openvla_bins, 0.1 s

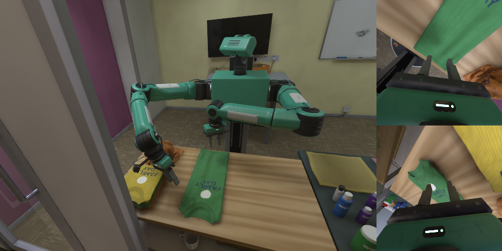R -62 232 746, 47 83 31, -58 2 82, 40. L 144 99 948, 6 85 52, -97 18 -18, 40. Base. Camera 1458, -7 -88 -48

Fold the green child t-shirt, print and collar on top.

129 124 131 134 137 133 96 135 130 119 128 114 128 98 128 128 128
